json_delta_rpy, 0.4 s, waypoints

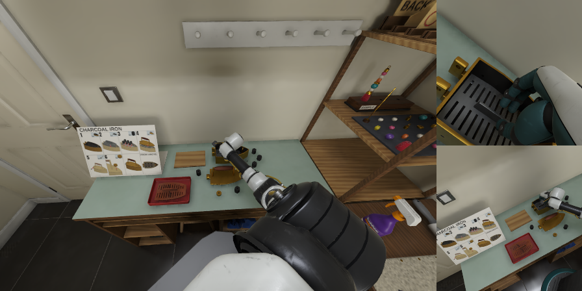R 490 -520 63, 3 -4 -100, 81 -58 4, 16, tips 15 31 124, 23 62 125, 6 62 125, -10 40 65, -22 40 58. Base. Camera 52 -58 761, 53 -46 -72, -66 -75 0

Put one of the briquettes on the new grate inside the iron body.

{"arm": {"position": {"x": -0.8, "y": 0.1, "z": 37.4}, "rotation": {"roll": 0.0, "pitch": 0.1, "yaw": 0.0}, "thumb": {"thumb_x": 0.2, "thumb_y": 0.0, "thumb_z": 0.0}, "index": {"index_x": 0.0, "index_y": 0.9, "index_z": 0.1}, "middle": {"middle_x": 0.0, "middle_y": 0.4, "middle_z": -0.1}, "ring": {"ring_x": 0.0, "ring_y": 0.0, "ring_z": 0.2}, "little": {"little_x": 0.0, "little_y": -0.6, "little_z": 1.5}}}
